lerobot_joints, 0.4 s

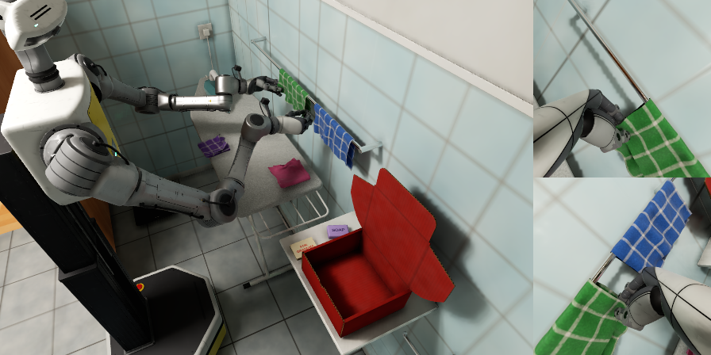R joints 41 6 -48 75 -33 -54 163, 799 86 266, 72 66 -20, 64 -75 -17, 0, tips 18 48 132, 24 60 135, 6 58 134, -11 56 131. L joints 24 41 -30 94 -5 -31 146, 792 282 271, 68 -70 -19, -68 -71 19, 0, tips 18 -47 133, 25 -61 135, 7 -59 134, -11 -56 132. Torso joints 897. Base. Camera 283 -881 999, 24 67 -70, 92 -39 -6
{"right_j1.pos": 41.3, "right_j2.pos": 5.8, "right_j3.pos": -47.8, "right_j4.pos": 74.5, "right_j5.pos": -32.7, "right_j6.pos": -54.0, "right_j7.pos": 163.2, "right_grip.pos": 0, "right_thumb_x.pos": 18.2, "right_thumb_y.pos": 47.6, "right_thumb_z.pos": 132.3, "right_index_x.pos": 24.1, "right_index_y.pos": 60.3, "right_index_z.pos": 134.8, "right_middle_x.pos": 5.8, "right_middle_y.pos": 58.4, "right_middle_z.pos": 134.0, "right_ring_x.pos": -11.2, "right_ring_y.pos": 56.3, "right_ring_z.pos": 131.4, "left_j1.pos": 24.5, "left_j2.pos": 40.5, "left_j3.pos": -30.4, "left_j4.pos": 94.2, "left_j5.pos": -4.5, "left_j6.pos": -31.2, "left_j7.pos": 145.6, "left_grip.pos": 0, "left_thumb_x.pos": 18.0, "left_thumb_y.pos": -46.7, "left_thumb_z.pos": 133.1, "left_index_x.pos": 25.2, "left_index_y.pos": -60.6, "left_index_z.pos": 135.0, "left_middle_x.pos": 6.7, "left_middle_y.pos": -59.4, "left_middle_z.pos": 133.9, "left_ring_x.pos": -11.1, "left_ring_y.pos": -55.8, "left_ring_z.pos": 131.5, "t1.pos": 896.5, "forward.pos": 0.0, "left.pos": 0.0, "turn_left.pos": 0.0}

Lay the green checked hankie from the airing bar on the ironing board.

{"right_j1.pos": 38.9, "right_j2.pos": 6.5, "right_j3.pos": -48.0, "right_j4.pos": 86.0, "right_j5.pos": -25.2, "right_j6.pos": -63.0, "right_j7.pos": 155.8, "right_grip.pos": 0, "right_thumb_x.pos": 18.2, "right_thumb_y.pos": 55.5, "right_thumb_z.pos": 129.3, "right_index_x.pos": 23.2, "right_index_y.pos": 54.2, "right_index_z.pos": 132.7, "right_middle_x.pos": 5.8, "right_middle_y.pos": 56.9, "right_middle_z.pos": 133.2, "right_ring_x.pos": -11.2, "right_ring_y.pos": 56.2, "right_ring_z.pos": 131.4, "left_j1.pos": 23.3, "left_j2.pos": 47.0, "left_j3.pos": -32.9, "left_j4.pos": 104.3, "left_j5.pos": 2.3, "left_j6.pos": -39.7, "left_j7.pos": 146.6, "left_grip.pos": 0, "left_thumb_x.pos": 18.0, "left_thumb_y.pos": -56.7, "left_thumb_z.pos": 129.1, "left_index_x.pos": 23.7, "left_index_y.pos": -52.7, "left_index_z.pos": 132.0, "left_middle_x.pos": 6.6, "left_middle_y.pos": -58.1, "left_middle_z.pos": 133.3, "left_ring_x.pos": -11.1, "left_ring_y.pos": -56.6, "left_ring_z.pos": 131.5, "t1.pos": 897.9, "forward.pos": 0.0, "left.pos": 0.0, "turn_left.pos": 0.0}
